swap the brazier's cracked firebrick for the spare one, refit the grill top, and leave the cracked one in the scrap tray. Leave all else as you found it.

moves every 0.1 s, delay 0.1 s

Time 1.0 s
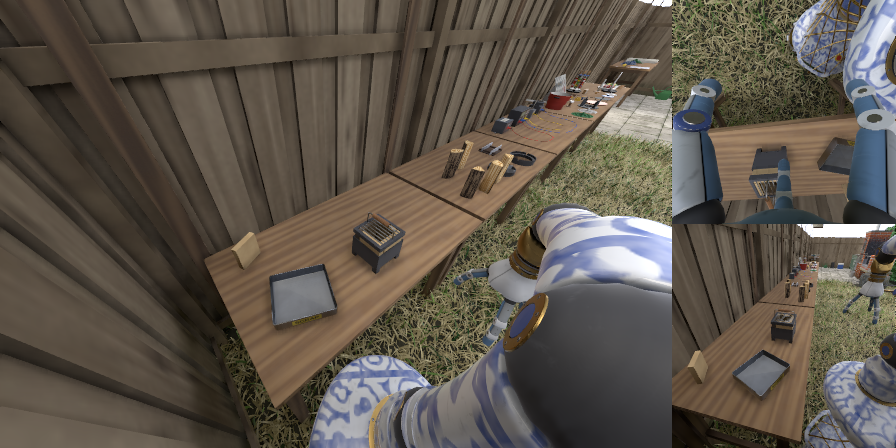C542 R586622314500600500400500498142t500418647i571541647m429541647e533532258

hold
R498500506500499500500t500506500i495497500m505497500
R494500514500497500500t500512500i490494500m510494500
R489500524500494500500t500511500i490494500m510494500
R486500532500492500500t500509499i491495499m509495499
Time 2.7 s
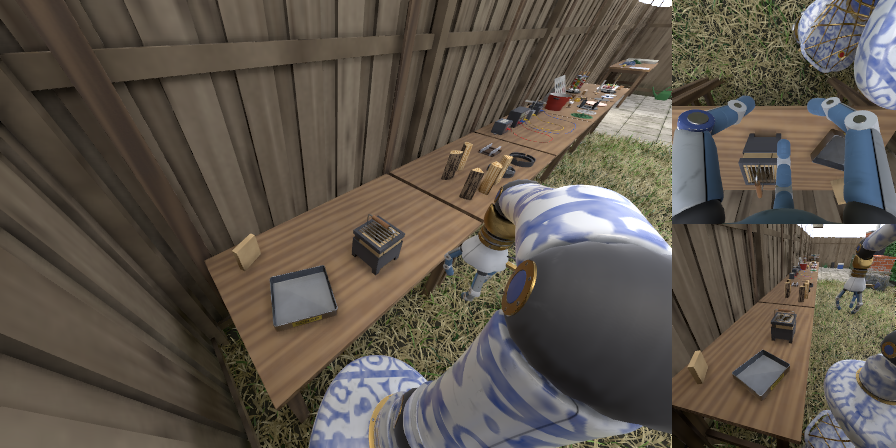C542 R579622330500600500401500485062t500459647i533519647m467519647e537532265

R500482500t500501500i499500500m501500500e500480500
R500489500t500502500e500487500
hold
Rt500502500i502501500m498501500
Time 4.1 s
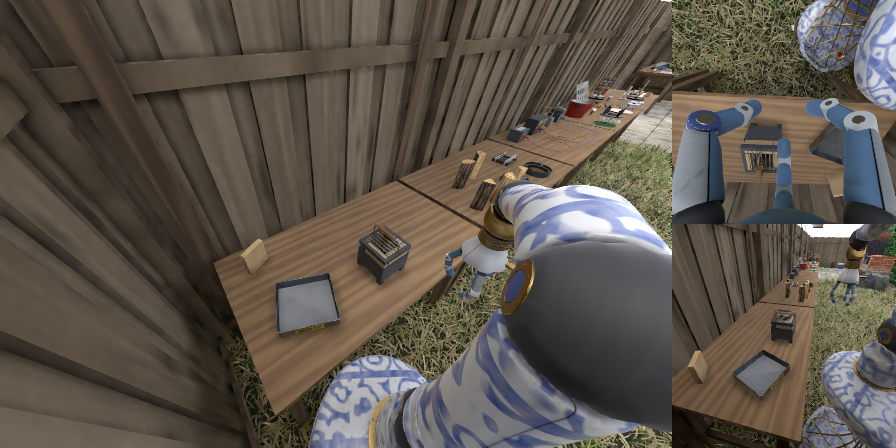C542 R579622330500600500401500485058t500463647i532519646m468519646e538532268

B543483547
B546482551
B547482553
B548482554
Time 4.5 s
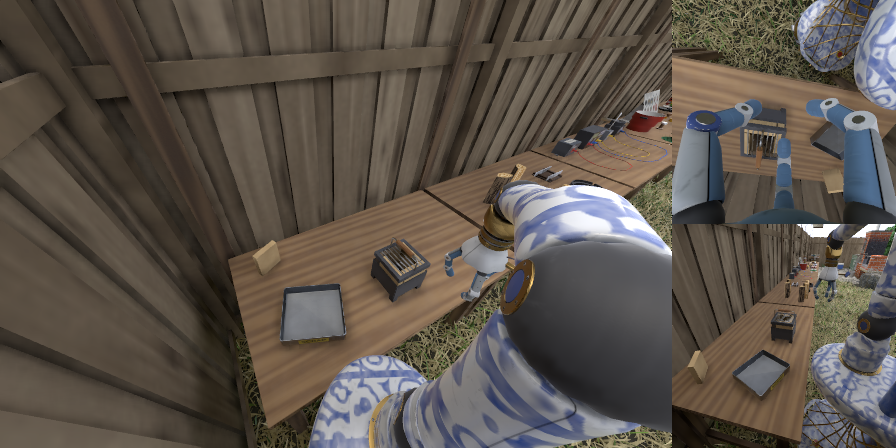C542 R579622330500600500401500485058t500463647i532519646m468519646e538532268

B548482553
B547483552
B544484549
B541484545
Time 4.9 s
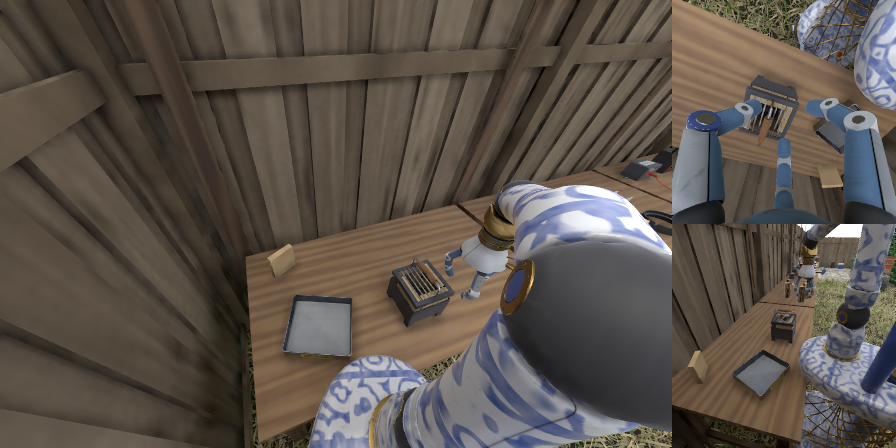C542 R579622330500600500401500485058t500463647i532519646m468519646e537532265

B536486539
B530488533
B523491527
B517493519
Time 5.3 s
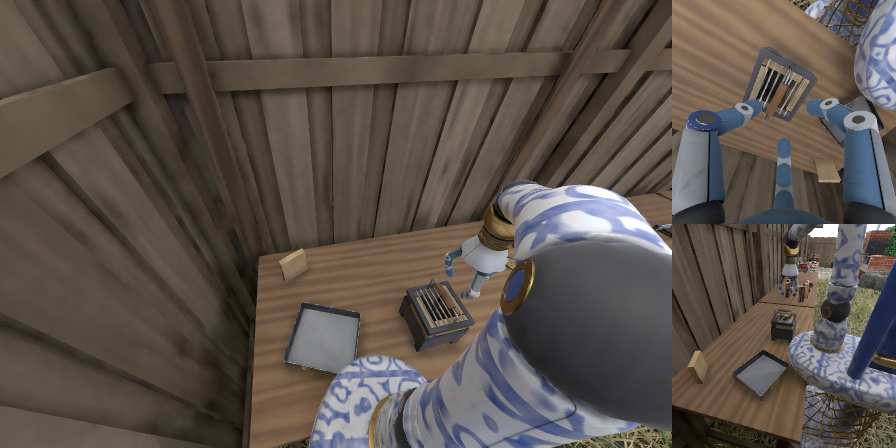C542 R579622330500600500401500485058t500463647i532519646m468519646e538532266

B510496511
hold
hold
hold
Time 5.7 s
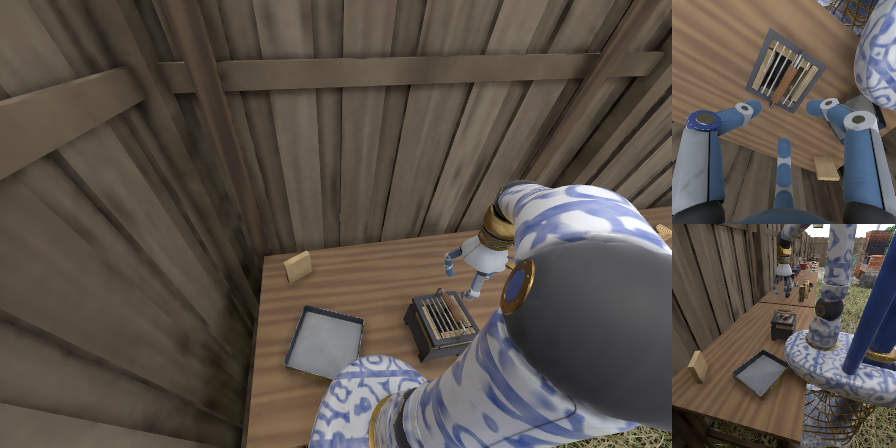C542 R579622330500600500401500485058t500463647i532519646m468519646e538532266

hold
R500508497
R499517494
R500525495
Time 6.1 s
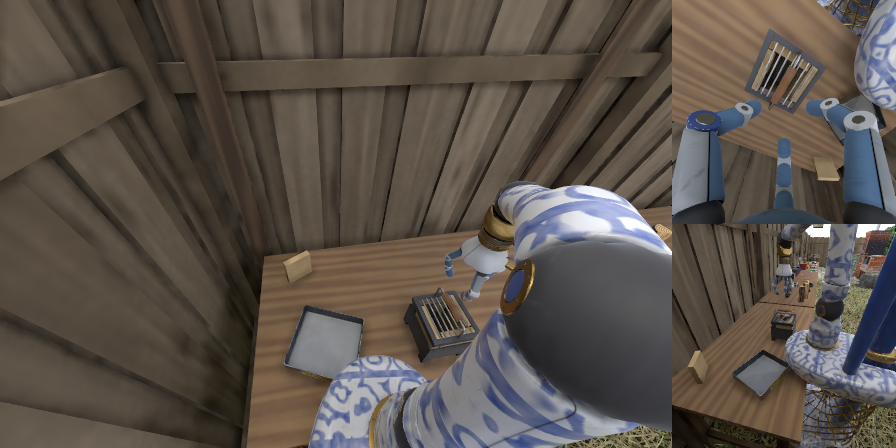C542 R579624329500600500401500485058t500463647i532519646m468519646e538532266

R500530497
R500526499500499500500
R500518500
R500509500
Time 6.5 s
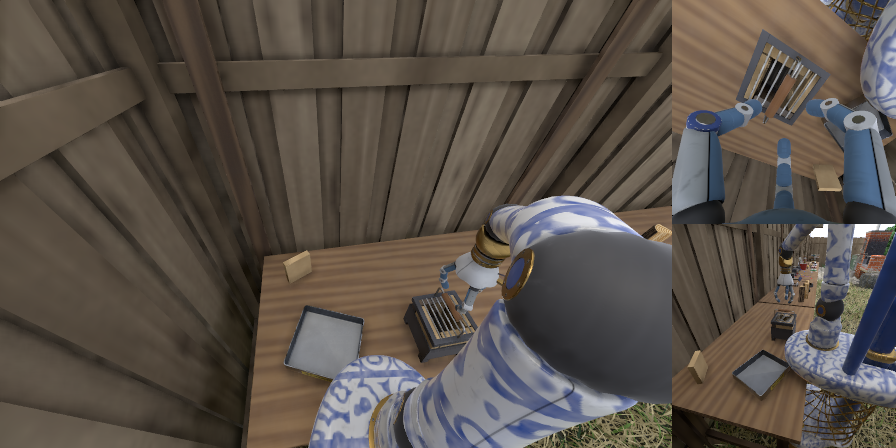C542 R579635328500600500401500484058t500463647i532519646m468519646e540533269

R500504500
hold
hold
R500500500
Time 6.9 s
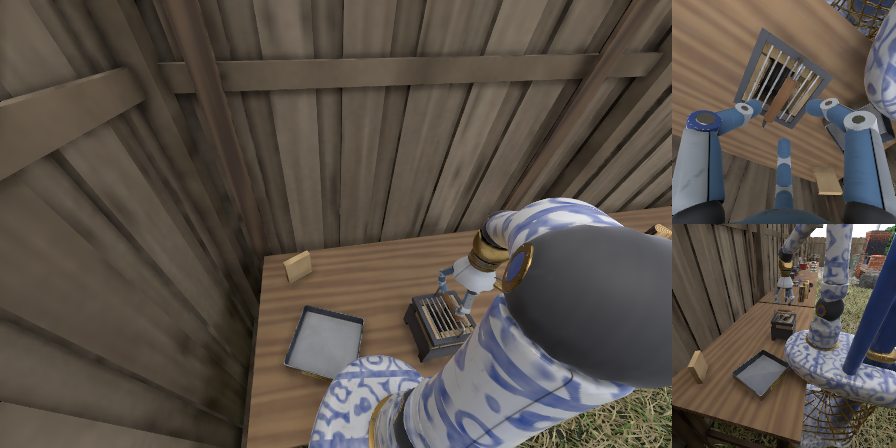C542 R579637328500600500401500484058t500463647i532519646m468519646e540533270

hold
R500501500t500503500i498499500m502499500
R500507500t500505500i496497500m504498500
R500514501t500505500
R500522501t500505500i496498500m504497500
R500526501t500505500i496498500m504497500
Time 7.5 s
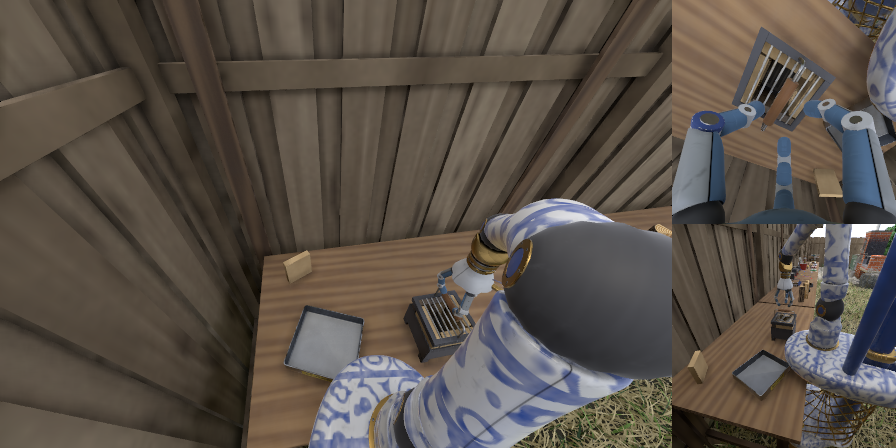C542 R579642328500600500401500484049t500468647i529516646m471517646e542533273

R500521501t500505500i496498500m504498500
R500513500t500506500i494497500m506497500
R500507499t500510500i491494500m509495500
R500505500t500512500i490494500m510494500
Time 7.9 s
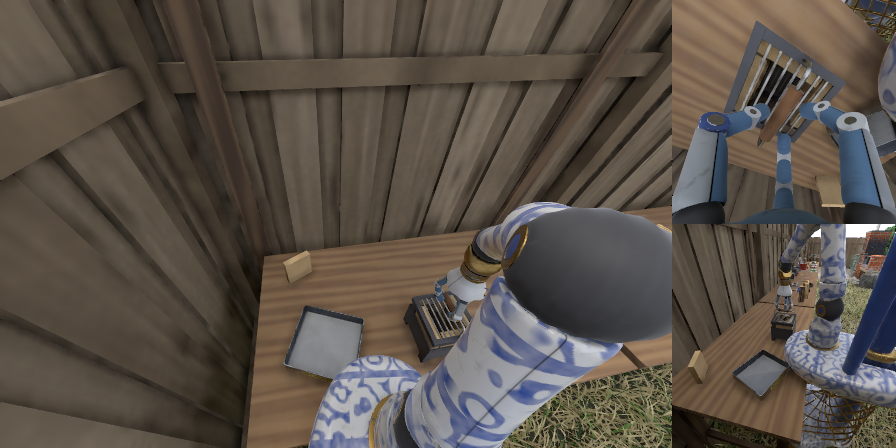C542 R579649328500600500401500484037t500475647i523514646m477514647e545534276

Rt500510500i490494500m510494500
Rt500505497i494497496m506496496
Rt500514491i483489488m517489488
Rt500524484i474483478m526483478
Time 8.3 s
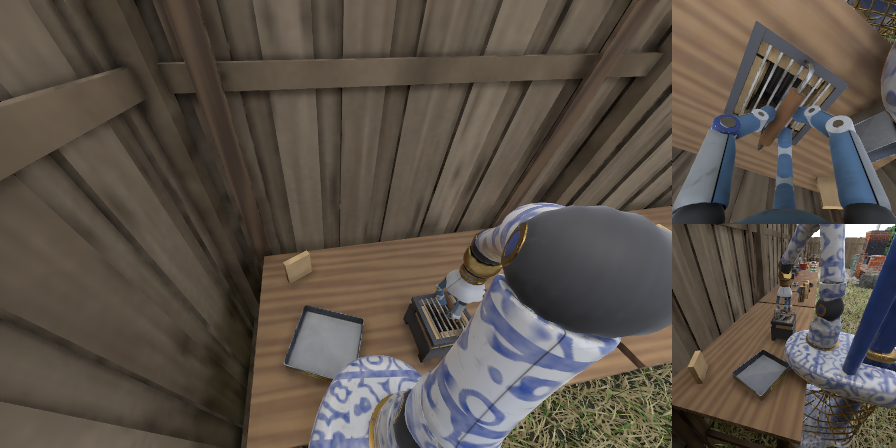C542 R579650329500600500401500484017t500480647i512509644m488509644e545534277

Rt500525484i476484480m524484480
Rt500528484i480484483m520484483
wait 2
Ri481483483
hold
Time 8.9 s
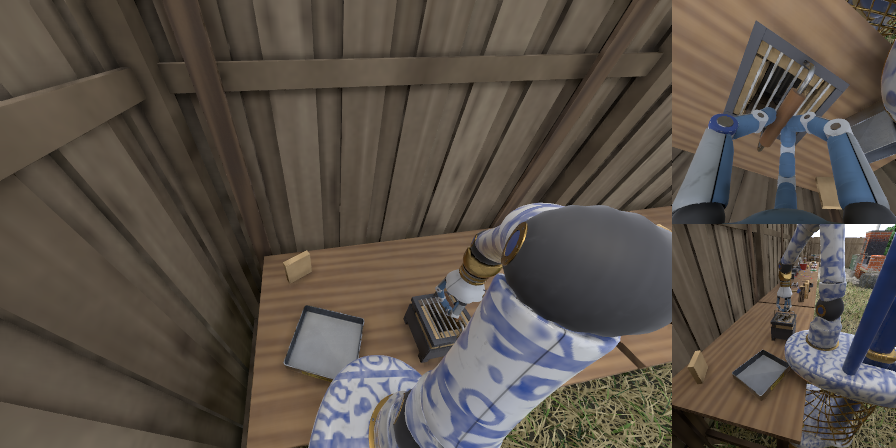C542 R579651329500600500401500484010t500482646i505509641m494509641e545534277

R500498499
hold
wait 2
R500489500
R500478500
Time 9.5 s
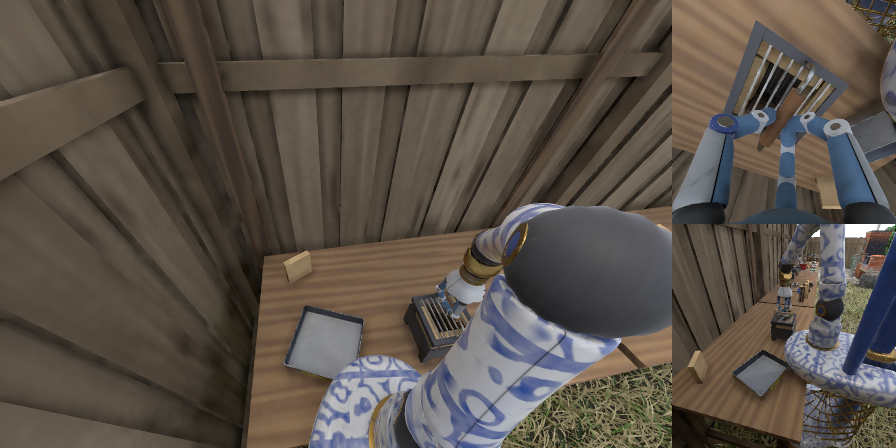C542 R579648328500600500401500484010t500482645i505509641m495509641e544534276

R499467500
R498459501
R492458510
R483465521
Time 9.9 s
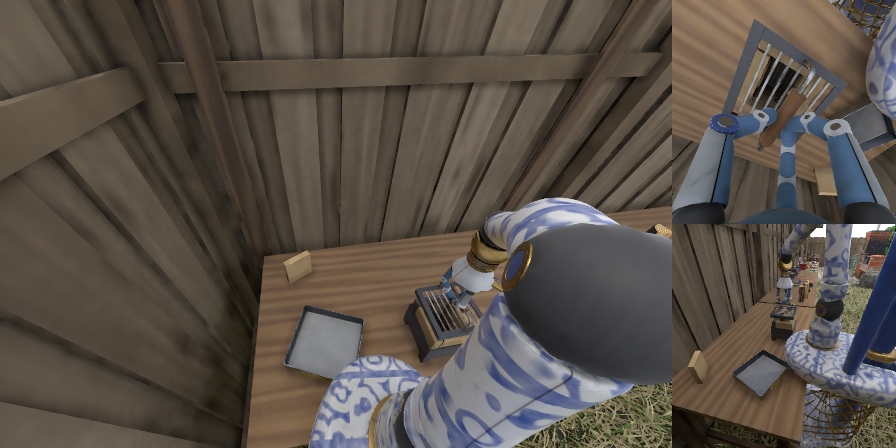C542 R577634330500600500401500484010t500482645i505510641m495510642e539533269

R475486533
R469505541
R467516544
R467517544
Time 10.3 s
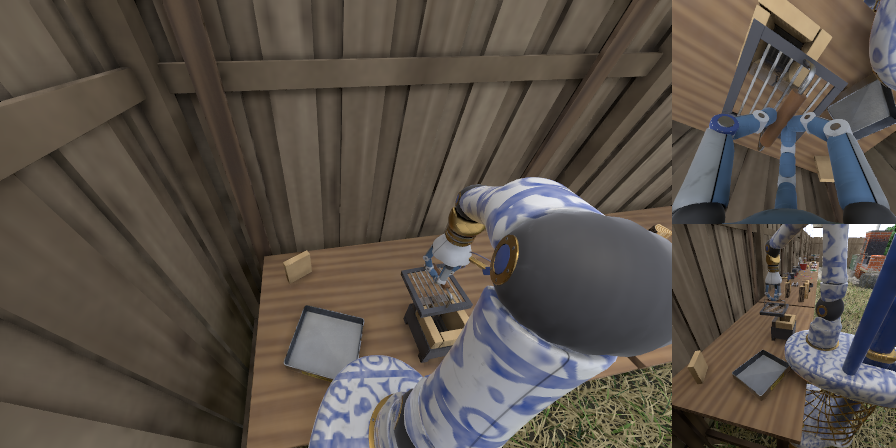C542 R565633346500600499401500484010t500482645i505510641m495510642e541534277

R467518543
R467519542
R470525540
R474532536
